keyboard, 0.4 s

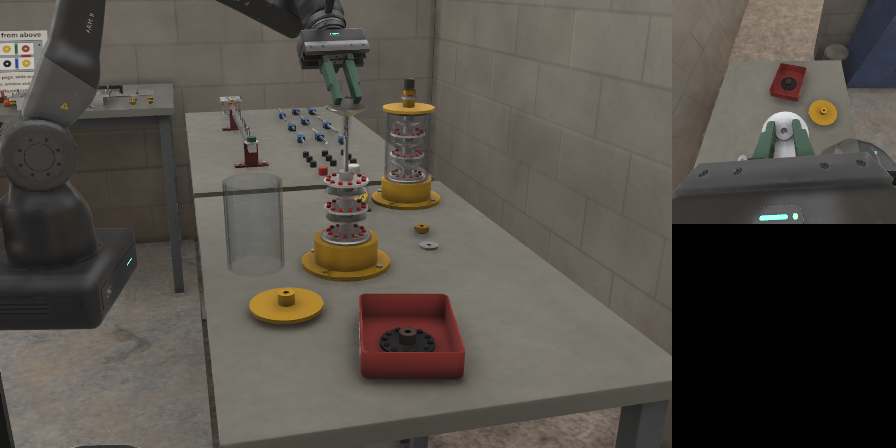R 16 179 1118, 24 71 -67, -94 0 -33, 23. Base. Camera 475, 0 34 94, 100 0 0

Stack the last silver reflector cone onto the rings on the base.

> f7 w1 x11
